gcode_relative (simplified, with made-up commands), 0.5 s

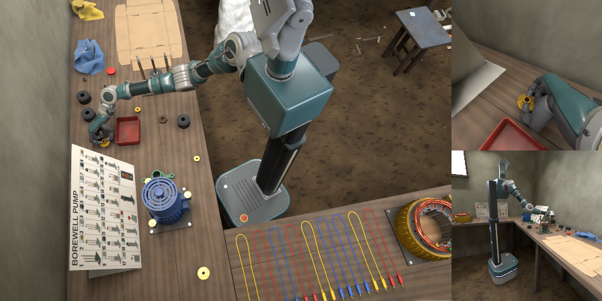R 604 -372 821, 6 50 -86, 99 -12 0, 4, tips 18 33 106, 18 60 108, 6 44 67, -9 40 60, -21 40 54. Base. Camera 466 403 2036, -23 -37 -90, -87 48 3

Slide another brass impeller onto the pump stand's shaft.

G91 G1 X-35.7 Y-47.0 Z76.7 A-0.1 B0.0 C-0.9 S0.0
M100 (thumb) 1.1 3.2 -0.7
M100 (index) 1.1 -3.9 -2.2
M100 (middle) 0.0 1.1 -3.4
M100 (ring) -0.1 1.2 -1.7
M100 (little) -0.5 1.6 -2.8
